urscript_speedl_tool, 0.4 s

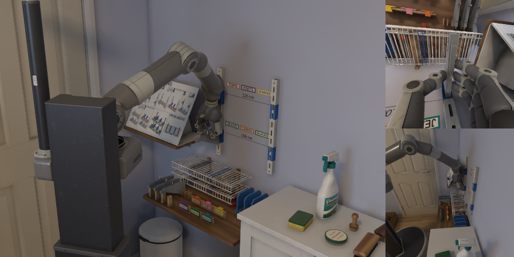R 78 824 2196, -4 97 25, -71 -20 68, 8, tips 0 -17 175, 30 14 178, 0 14 177, -30 14 177. Base. Camera 1131, 0 34 94, 100 0 0

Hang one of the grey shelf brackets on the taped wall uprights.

speedl(in_tool([0.003, -0.004, 0.018, 0.00, 0.00, 0.00]), a=5)
rq_move(255)
set_thumb([0.000, -0.035, 0.025])
set_index([0.000, 0.019, 0.010])
set_middle([0.000, 0.018, 0.008])
set_ring([0.000, 0.020, 0.010])
set_base([0.000, 0.000, 0.000])
